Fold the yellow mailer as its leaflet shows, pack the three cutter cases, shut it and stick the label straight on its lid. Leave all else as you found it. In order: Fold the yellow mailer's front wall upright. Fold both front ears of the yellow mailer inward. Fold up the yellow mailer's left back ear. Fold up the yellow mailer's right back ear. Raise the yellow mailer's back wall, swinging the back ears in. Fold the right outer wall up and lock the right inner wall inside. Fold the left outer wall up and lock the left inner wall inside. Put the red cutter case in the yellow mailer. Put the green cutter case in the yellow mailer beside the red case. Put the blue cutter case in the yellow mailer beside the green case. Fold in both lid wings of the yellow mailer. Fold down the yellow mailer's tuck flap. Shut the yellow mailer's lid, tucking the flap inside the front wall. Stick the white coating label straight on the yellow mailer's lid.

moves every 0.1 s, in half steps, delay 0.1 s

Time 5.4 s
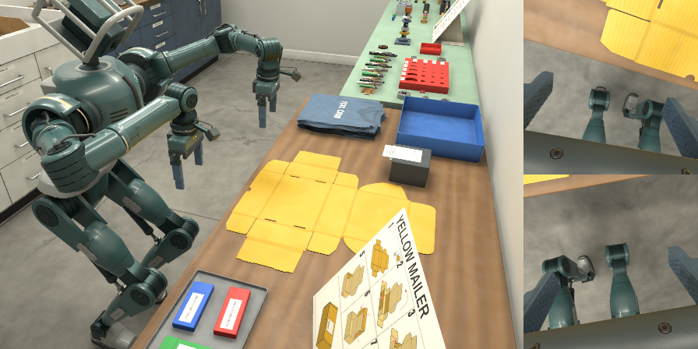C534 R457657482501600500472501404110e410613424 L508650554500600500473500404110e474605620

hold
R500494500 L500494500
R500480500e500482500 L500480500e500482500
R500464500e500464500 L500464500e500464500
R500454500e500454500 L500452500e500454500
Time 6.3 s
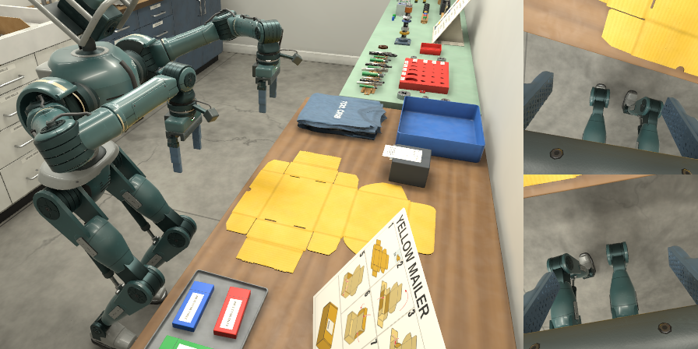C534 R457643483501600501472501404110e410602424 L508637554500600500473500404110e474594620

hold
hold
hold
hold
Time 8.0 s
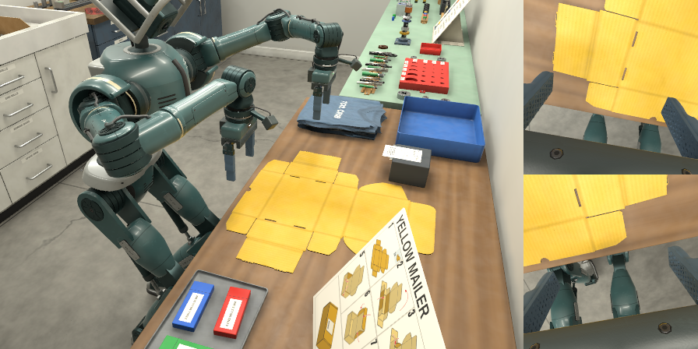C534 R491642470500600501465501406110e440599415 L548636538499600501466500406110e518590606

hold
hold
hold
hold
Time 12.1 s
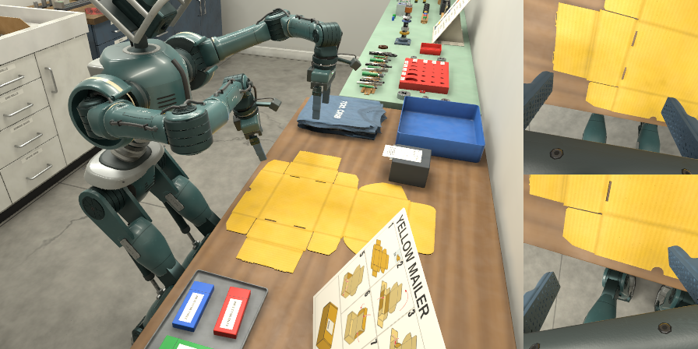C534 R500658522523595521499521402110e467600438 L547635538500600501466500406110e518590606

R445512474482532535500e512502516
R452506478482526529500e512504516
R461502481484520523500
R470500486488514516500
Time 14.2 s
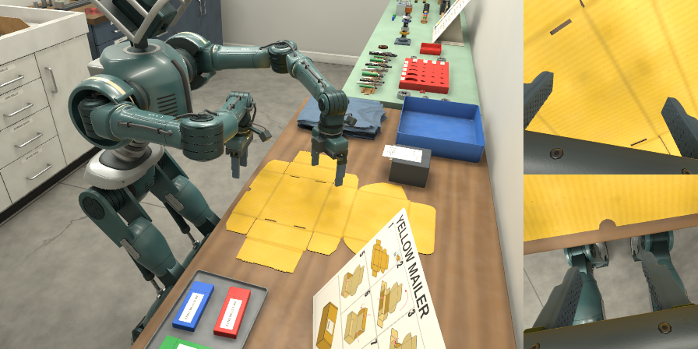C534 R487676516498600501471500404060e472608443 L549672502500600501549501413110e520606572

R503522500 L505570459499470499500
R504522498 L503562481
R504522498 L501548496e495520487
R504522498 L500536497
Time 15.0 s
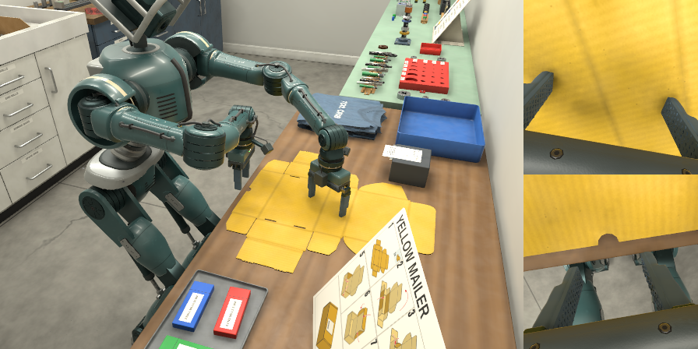C534 R489685516498600500471500404060e473614444 L550690494500600501563501423110e516618558

hold
hold
R503512500
R504526498
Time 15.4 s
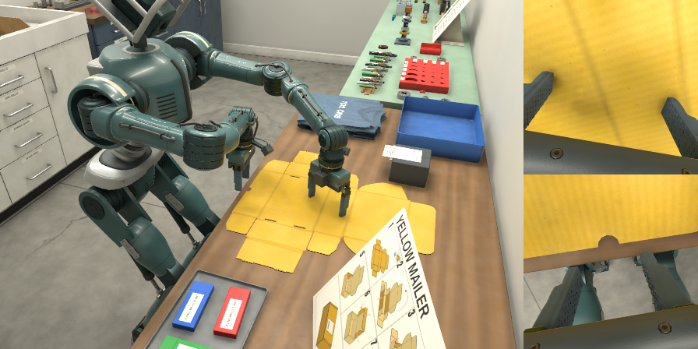C534 R489686516498600500471500404060e473614444 L550690494500600501563501423110e515618558

R503528497
R501522499
R501514499
hold
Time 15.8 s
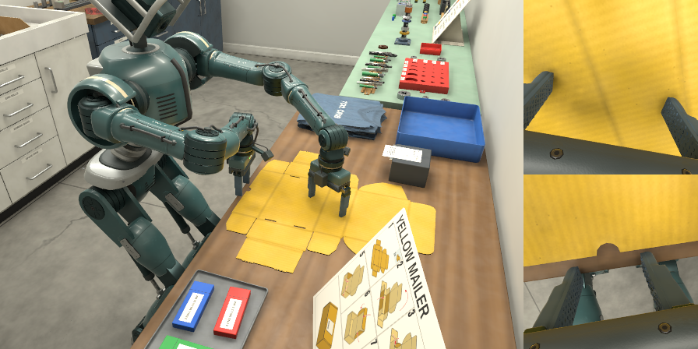C534 R489690516499600501471500404059e473617444 L550690494500600501563501423110e515618558

hold
R511508497501500501500 L501528501
R521504492499500501500 L501532501
R524502492493500502500
R515498495486500503500
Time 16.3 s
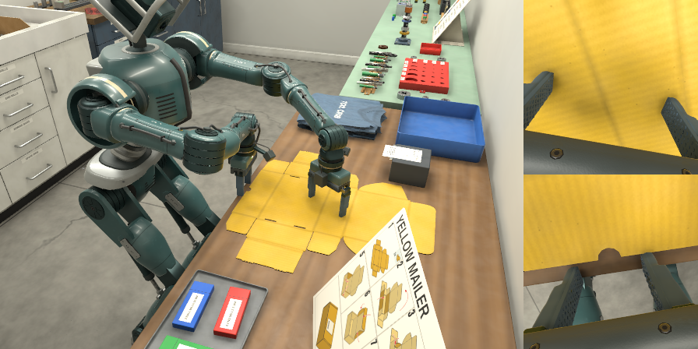C534 R490690515497600500471499404060e473617444 L550690494500600501563501423110e515619557

R518500495487508502500
R522498493494514497500
R525484493502514486500
R527466492506510476500
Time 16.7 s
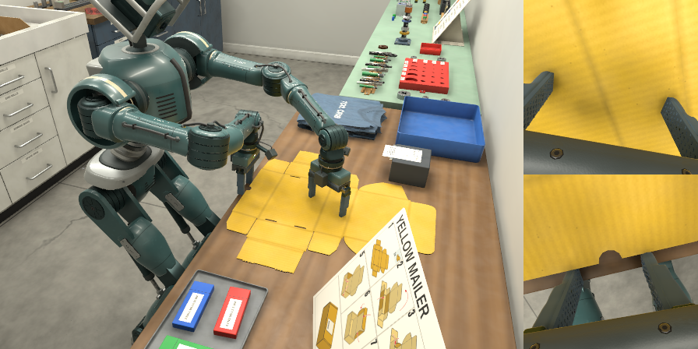C534 R491689515495600495465494406060e475616448 L550690494500600501563501423110e515619557

R532456489503502473500e488460478
R542456484497498476500e492454490
R563460476492498473500e496460499
R582468469490498469500
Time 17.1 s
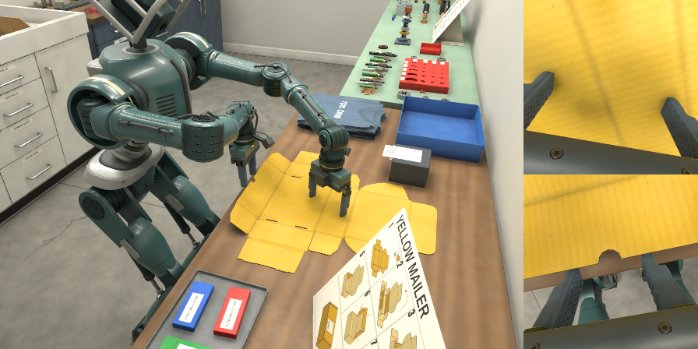C534 R495680514511599496465500406060e473609444 L551690494500600501563501423109e515619557

R588484466492498473500
R586500468493498480500
R578514471497500489500
R572524474
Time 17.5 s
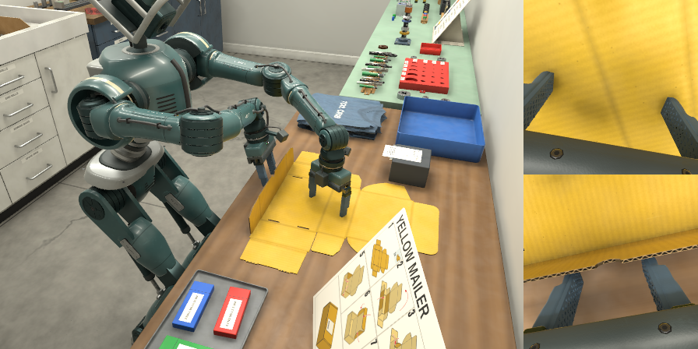C534 R512677508527596490465500406060e473606444 L550690494500600501563501423109e515619557

R561540477501500501500
R549550482503498506500e508528510
R532548489e506524508
R529552489501500501500e505524507
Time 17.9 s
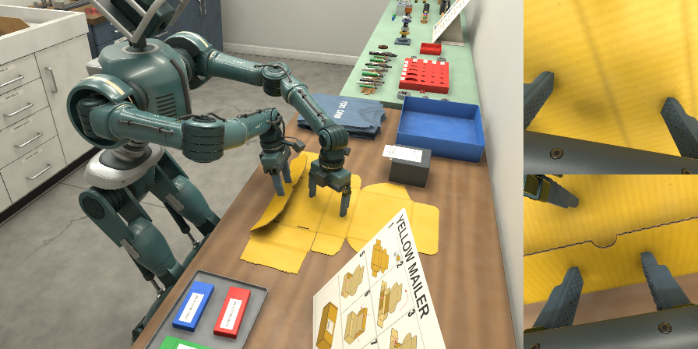C534 R521682504525597491465500406060e473610445 L550690494501600501563500423109e515619557

R525550490
hold
hold
hold
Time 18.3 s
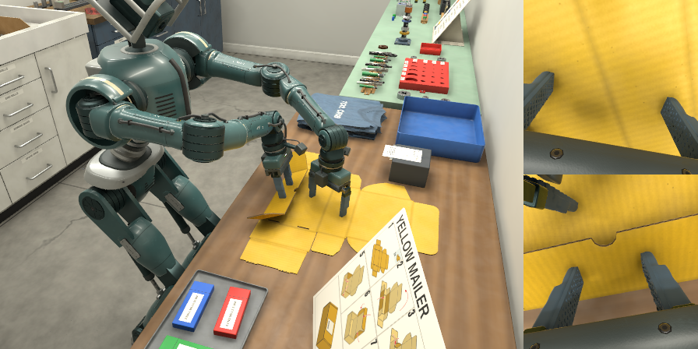C534 R522684504525596491465500406060e474611446 L550690494501600501563500422109e515619557

hold
hold
hold
hold
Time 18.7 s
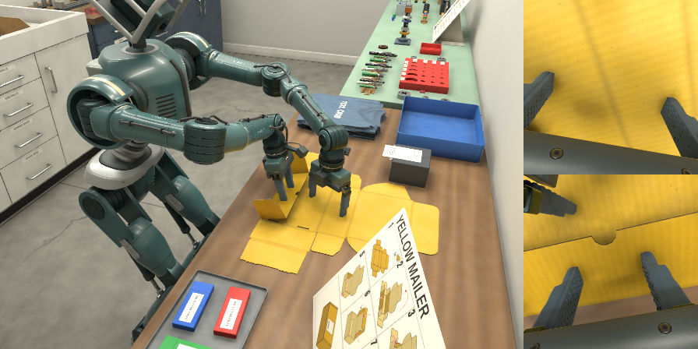C534 R523686503525597491465500406060e474612446 L550690494500600501563500422109e515619557

hold
R503490500 L497516500
R490456505 L497494500
R465444514500498500500 L500460500
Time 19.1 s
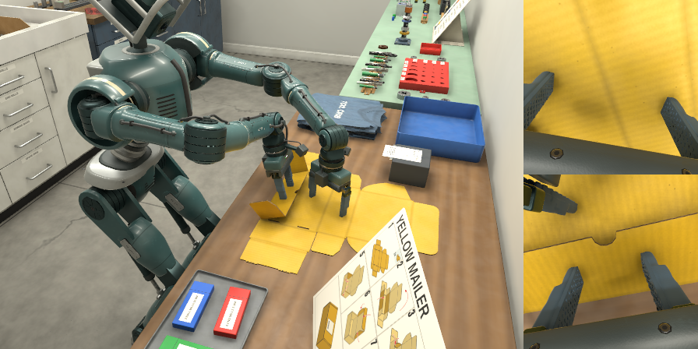C534 R522684504524597491465500406060e474611445 L550690494500600501563501423110e515619558

R436448520501498501500 L504424501499498499479
R425452505505500513500 L498408514e510442531
R430450485508504524529 L486412533e517436553
R447462466510522522500 L466440561e522446585
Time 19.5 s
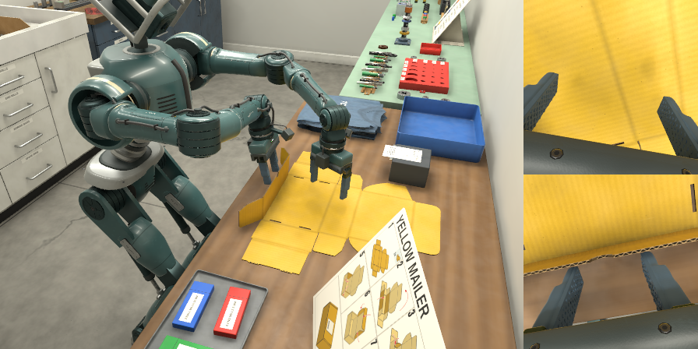C534 R509672505518598494465500406060e471605442 L550674496500600500564500423097e517611562

R467476453511544515500e466488458 L447472582e522462607
R480488444509562511500 L438492592e515472614
R486496438506570508500 L435498595e506478609
R489500438505572507500 L435502595e498482603
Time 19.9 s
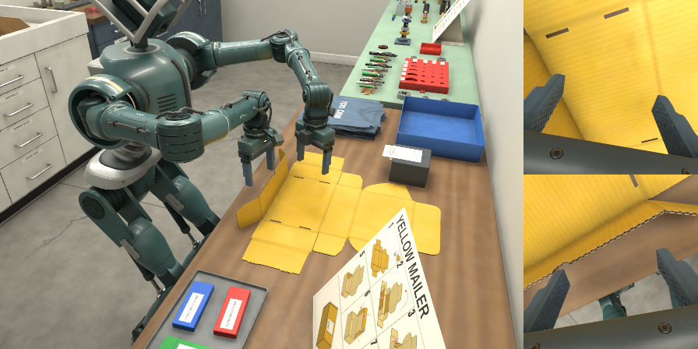C534 R502667495506600497434502425089e463602432 L539667514501600500564499423089e522601583

R489500438506574505500 L435502595
R489500438506574505500 L435500595
R490500442504568504500 L442500588
R494500465503542503500 L464502554
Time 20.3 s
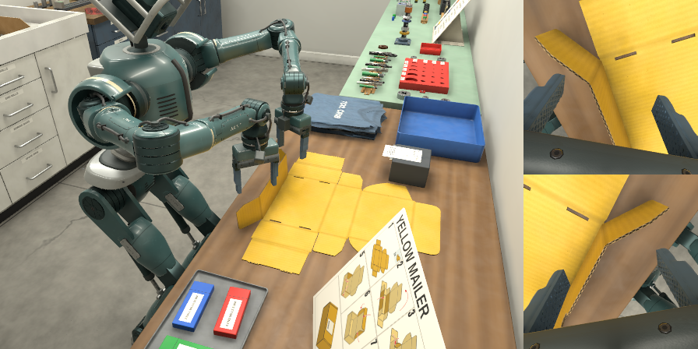C534 R500667481501600500404501471089e454603423 L525667534501600500564499423089e520598606

L488502519
hold
L500502500
hold
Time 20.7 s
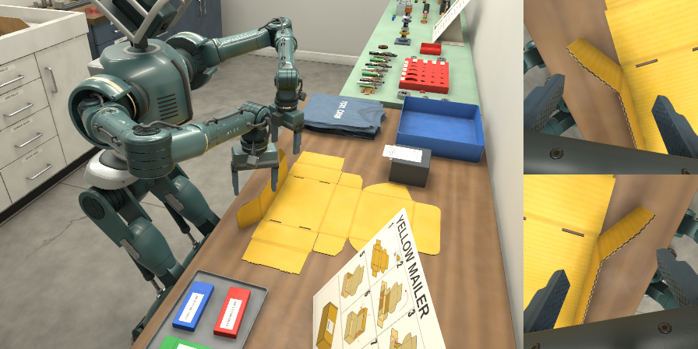C534 R499667478500600501402501483089e451604421 L522667539500600500564500423089e518598613

hold
R503522497500500500503 L501522499500500500503
R504542496 L499544499
R503550497 L499554499
R503546494500500500485e503518500 L501548501500500500484
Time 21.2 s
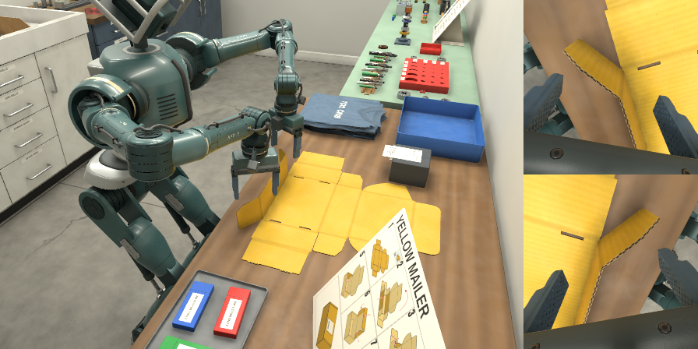C534 R500671478500600501402500483092e451606421 L521672539500600500564500423092e519600612

R501530482e493508493 L510530512
R500510467500500500470 L521510525500500500474
R501500466 L524500527
R503500470500500500473 L521500522500500500477
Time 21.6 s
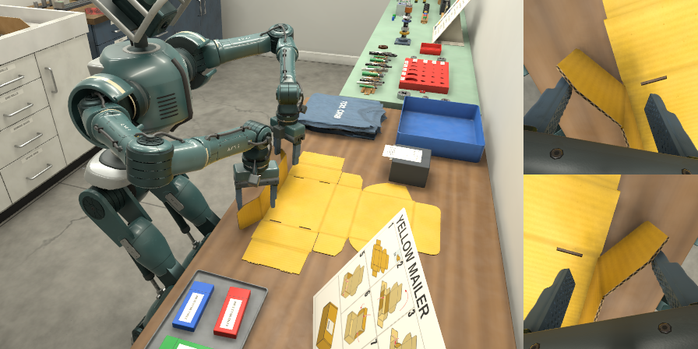C534 R500677473500600501402500483068e449608419 L524678542500600500564500423064e519604615

R504500474 L519500515
R506500478500500500476 L519500512500500500479
R509500484 L519500509
R511500485499500499478 L517500505500500500478
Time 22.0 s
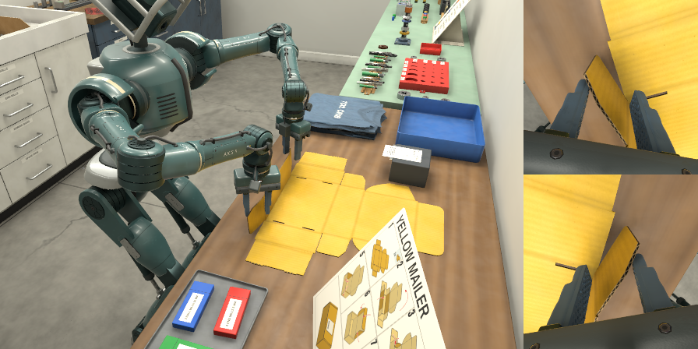C534 R501677468500600501402500483037e447609417 L528678545500600500564500423037e518604617

R514500488 L517500499
R515500489500500500490 L518500498500500500490e501494493
R515502492500500500485 L515502498500500500492
R514502494 L514502497500500500494
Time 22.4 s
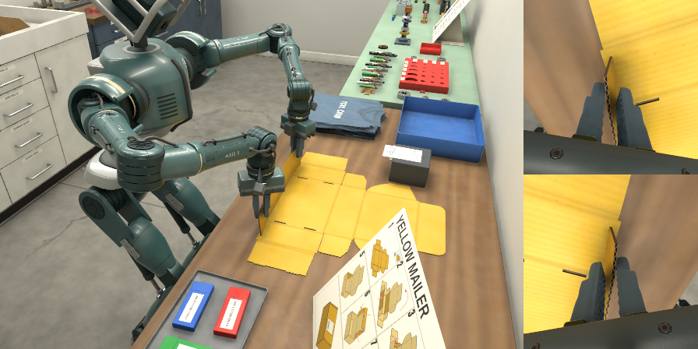C534 R504677466501600500402501483013e447609417 L532678545500600500564500423013e518604616

R505502494499500501500
hold
hold
hold
hold
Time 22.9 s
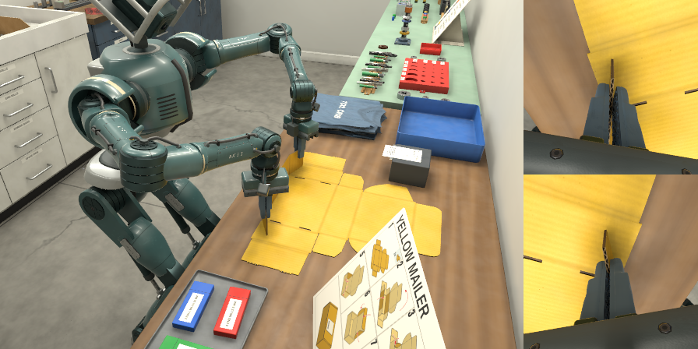C534 R506677465501600501401501483002e448609418 L533678544500600499564500423006e518604615

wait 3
R508502500499468501500e512496508 L508502494501530499500
R517502505499438501500 L513502482501562499500
R520502513499424501500 L510502474501578499500
R519502520499418501500 L503502470501584499500
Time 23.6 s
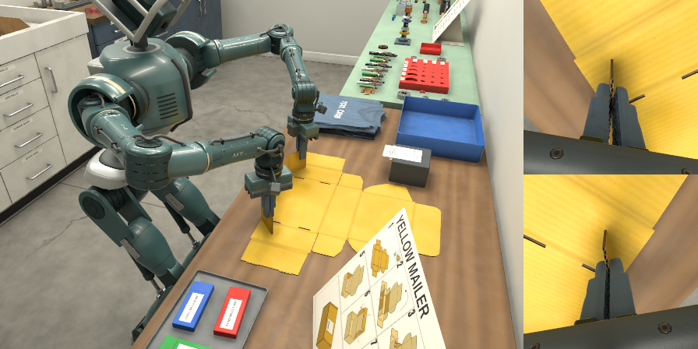C534 R509677466501600501410501456002e450609419 L535678541500600499539500408006e519604613

R517502526500414500500e525496520 L494502468501586499500
R514502532500412500500 L491502465500588500500e507500469
R510502536499412499500 L486502465500588500500e507498466
R505502539500412497500 L479502467500588500500e506502473
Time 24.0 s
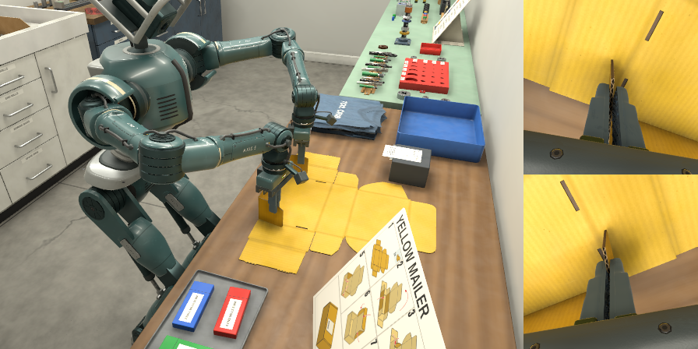C534 R512677474500600500462500407002e457608425 L534678533500600500469500405005e521605605

R498502541501412499500 L470502470500588500500e505506477
R493502543500412500500 L468502473500586500500e503502479
R486502542501412499500 L462502479500588500500e502502486
R481502539503416500500 L458502484500588500500e502504486
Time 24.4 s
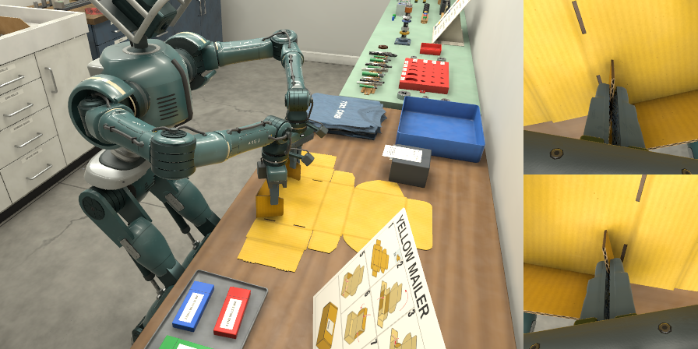C534 R511677481500600499519500402002e460609428 L528678528500600500422500437005e522605601

R476502535503420500500 L458502489500582500500e501500490
R473502530503424500500 L460502493500576500500e501502493
R473502524503432500500 L462502500500568500500
R475502518503444500500 L469502504500558500500
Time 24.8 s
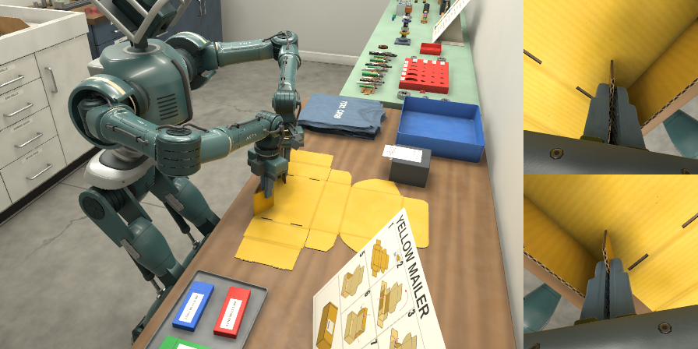C534 R506677489499600499570500429002e462609430 L519678525501600500400501492005e522605598

R483502509503466500500 L482502505501534501500
R497502500503492500500 L493502505500508503500
R512502490503528500500 L512502505500468503500e499496504
R523502478504564498500 L527502506501434501500e499494504
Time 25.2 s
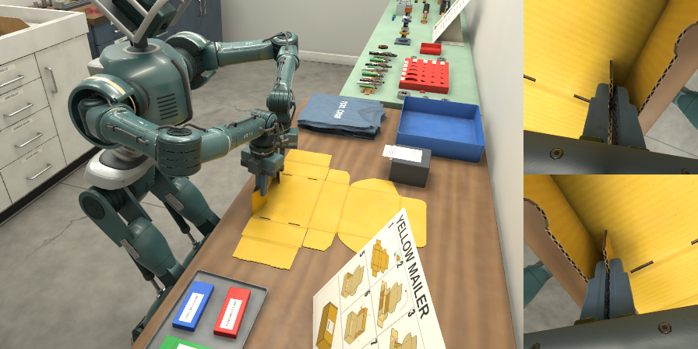C534 R504677491499600499581500441002e462609430 L516678525500600500400500508006e522606598

R527502468503582497500 L537500510500418500500e499500510
R524502462503588497500 L539500514500412500500e498498517
R517502461503590497500 L536502520500410500500e498500517
R511502458500590497526 L534502525500410500523e497498521
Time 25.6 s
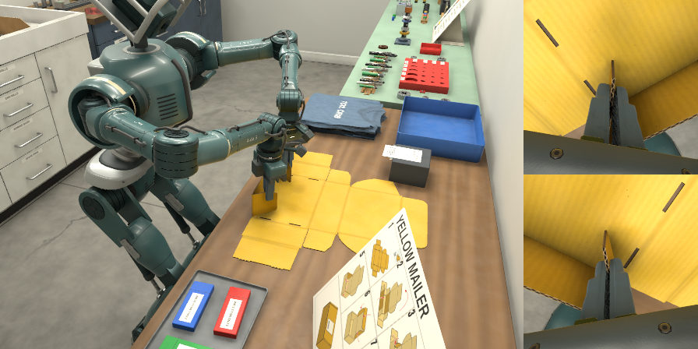C534 R509677484498600500532500405002e461609429 L524678527500600500414500449005e522605600

R504502460500586497500 L528500528500416500500e496496526
R500500465500576497500 L521500527499426501500e495498523
R499498477501546499500 L512500516499454501500
R500500492501516499500 L503500506
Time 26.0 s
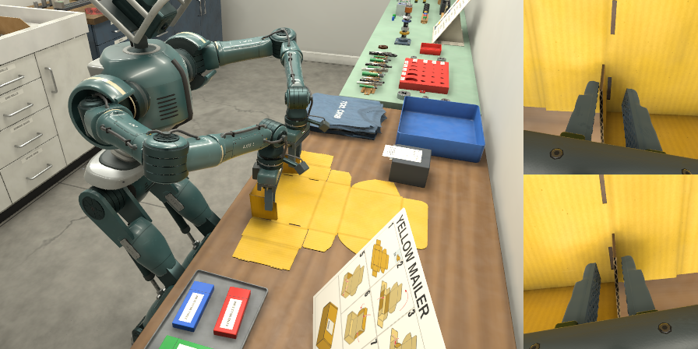C534 R509677476500600500475500403027e457609425 L529678533500600500456500410028e521605605

hold
hold
hold
hold
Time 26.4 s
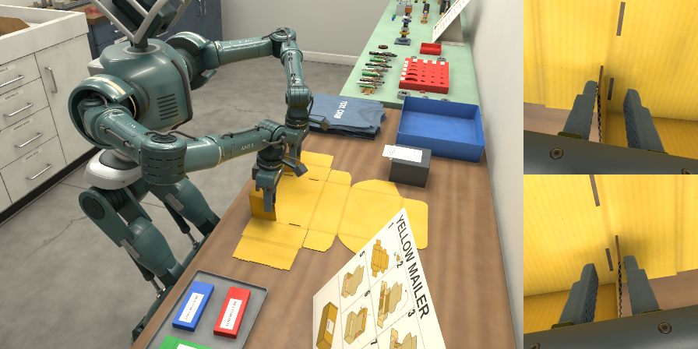C534 R509678476500600500472500404028e456609424 L529678533500600500458500409028e521605606

hold
R536496490 L538496488
R570494483500494500500 L571494481501504499500
R576500491500470500500 L576500494500530500500
R564506504500442500500 L564504513500562500500
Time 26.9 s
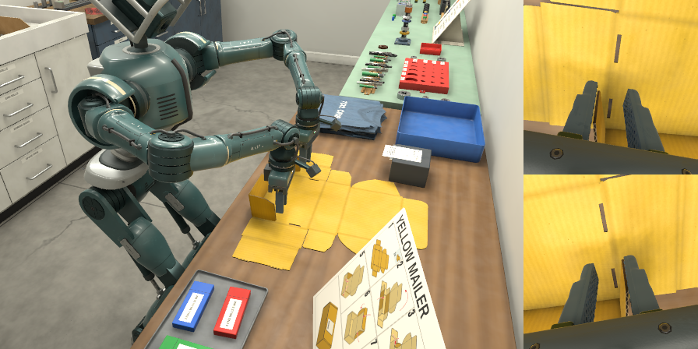C534 R519677474500600501476501403028e459610427 L539678531500600500455500411028e522606602

R559508516500422500500e539508544 L559506527501580499500e500510506
R558510520499414499500e539508546 L558508531501586499500e499504507
R558512523500412497500e539514549 L558510534501590499500
R558512523501412499500e536516552 L555510534501592499500
